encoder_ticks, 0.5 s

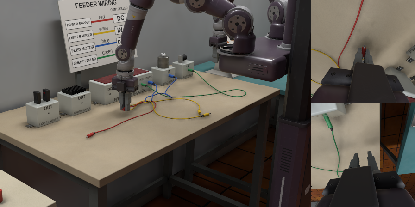R joints 20 36 30 88 1 26 -21, 443 -323 103, 0 0 -100, 1 -100 0, 28. L joints 26 62 2 99 0 17 82, 432 371 31, 0 0 -100, 95 31 0, 10. Torso joints 819. Base. Camera -676 1542 613, 60 -73 -33, -77 -64 2
2272,2456,2386,3051,2059,2344,1810,28,2346,2757,2068,3171,2048,2242,2982,10,819,0,0,2048

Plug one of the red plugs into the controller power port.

2274,2449,2392,3061,2058,2336,1807,28,2317,2673,2084,3244,2058,2240,2685,0,819,0,0,2048
